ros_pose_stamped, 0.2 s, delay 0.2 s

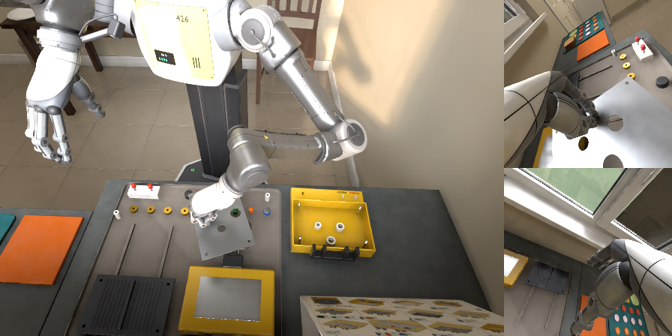R 561 38 442, 0 0 -100, 100 0 0, 104, tips 9 -10 133, 25 112 135, 7 113 135, -11 113 131. L 503 232 133, 0 -2 -100, -55 84 -2, 0, tips 17 -43 133, 26 -56 135, 6 -56 134, -11 -47 60. Base. Camera 856 467 836, -61 -20 -77, -30 95 0
right_pose: {position: {x: 0.5613, y: 0.0379, z: 0.4423}, orientation: {x: -0.707, y: -0.707, z: 0.001, w: 0.000}}
right_gripper: {position: 0.1037}
right_thumb: {thumb_x: 0.0088, thumb_y: -0.0100, thumb_z: 0.1331}
right_index: {index_x: 0.0249, index_y: 0.1122, index_z: 0.1349}
right_middle: {middle_x: 0.0065, middle_y: 0.1127, middle_z: 0.1353}
right_ring: {ring_x: -0.0114, ring_y: 0.1131, ring_z: 0.1314}
left_pose: {position: {x: 0.5025, y: 0.2318, z: 0.1331}, orientation: {x: 0.285, y: -0.959, z: 0.009, w: 0.002}}
left_gripper: {position: 0.0000}
left_thumb: {thumb_x: 0.0175, thumb_y: -0.0435, thumb_z: 0.1332}
left_index: {index_x: 0.0261, index_y: -0.0558, index_z: 0.1355}
left_middle: {middle_x: 0.0060, middle_y: -0.0556, middle_z: 0.1341}
left_ring: {ring_x: -0.0107, ring_y: -0.0469, ring_z: 0.0604}
base: {forward: 0.0000, left: 0.0000, turn_left: 0.000}

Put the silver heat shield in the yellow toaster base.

right_pose: {position: {x: 0.5612, y: 0.0379, z: 0.4423}, orientation: {x: -0.707, y: -0.707, z: 0.001, w: 0.000}}
left_pose: {position: {x: 0.4795, y: 0.2775, z: 0.1329}, orientation: {x: 0.137, y: -0.990, z: 0.012, w: 0.010}}
left_thumb: {thumb_x: 0.0225, thumb_y: -0.0904, thumb_z: 0.1013}
left_index: {index_x: 0.0181, index_y: -0.0278, index_z: 0.1195}
left_middle: {middle_x: 0.0050, middle_y: -0.0343, middle_z: 0.1202}
left_ring: {ring_x: -0.0107, ring_y: -0.0462, ring_z: 0.0607}
